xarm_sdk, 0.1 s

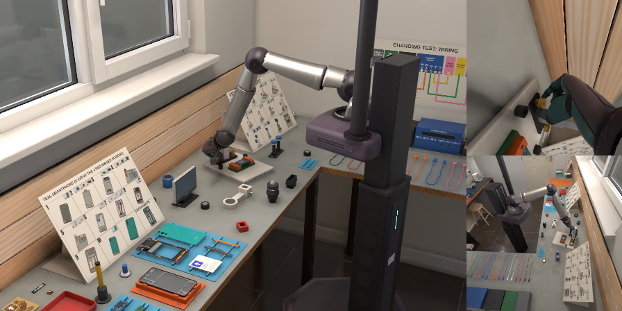R 646 102 42, 16 -62 -77, 97 25 0, 10, tips 14 28 124, 15 63 125, 6 44 69, -10 40 61, -20 39 55. Base. Camera -903 1639 1053, 62 -66 -42, -73 -68 -1
arm.set_servo_cartesian([646.0, 101.9, 42.1, 179.8, 39.9, 104.0])
arm.set_gripper_position(89)
arm.move_thumb(13.9, 28.2, 124.3)
arm.move_index(15.3, 62.9, 124.7)
arm.move_middle(6.4, 43.8, 68.8)
arm.move_ring(-9.6, 39.8, 61.0)
arm.move_little(-20.4, 39.0, 54.8)
base.move(0.0, 0.0, 0.0)

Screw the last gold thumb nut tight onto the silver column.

arm.set_servo_cartesian([647.4, 101.8, 43.2, 179.3, 39.7, 94.2])
arm.set_gripper_position(0)
arm.move_thumb(18.2, 59.6, 111.3)
arm.move_index(21.5, 33.3, 111.0)
arm.move_middle(6.3, 43.7, 66.8)
arm.move_ring(-9.7, 40.0, 59.0)
arm.move_little(-19.9, 38.9, 54.4)
